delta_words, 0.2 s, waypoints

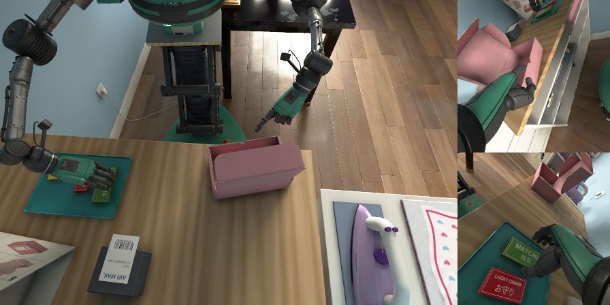R -432 692 286, 0 100 0, 100 0 -2, 68, tips 15 6 125, 21 89 126, 4 90 125, -12 91 121, -27 92 108. L 160 674 489, -2 100 -1, 73 2 69, 0, tips 32 -83 88, 27 -144 97, 5 -40 64, -10 -37 59, -21 -38 54. Base. Camera 1551, -2 88 47, 100 2 0

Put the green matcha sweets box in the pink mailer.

R left 1 down 24 cw 1 close 10t500511500i500494500m500496500r500500500l500500500 L right 0t500500500i500500500m500500500r499501500l500500500 B500500500
